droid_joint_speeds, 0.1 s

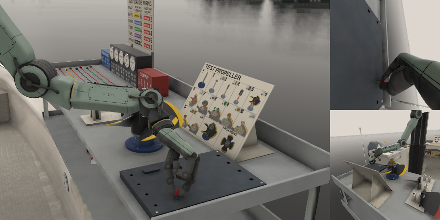R joints 28 27 58 -45 -60 20, 573 -429 933, -41 -41 -82, 70 -71 0, 0, tips 20 42 148, 22 68 150, 8 53 86, -13 48 76. Torso joints 832. Base. Camera 149 -1184 1466, 43 84 -33, 89 -45 1

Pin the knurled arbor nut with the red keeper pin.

[0.00, -0.04, 0.28, 0.09, -0.17, -0.20, 1.00, 0.000, 0.000, 0.000, 0.000, 0.000, 0.000, 0.000, 0.000, -0.018, 0.000, 0.000, 0.000, 0.000, 0.000, 0.000, 0.00]
